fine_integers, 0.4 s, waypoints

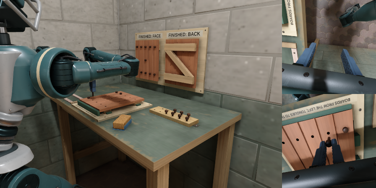R 427 -94 109, 0 0 -100, 50 87 0, 14. L 303 103 116, 1 0 -100, -80 61 0, 61. Base. Camera -481 -709 361, 91 32 -26, 33 -94 -1
42741,-9374,10917,-8116,-30309,33,1437,30332,10345,11580,-13898,28070,8,6062,0,0,0

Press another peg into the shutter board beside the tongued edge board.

42271,-9231,9148,-8104,-30262,-73,36,30335,10349,11577,-13901,28070,8,6062,4,3,0
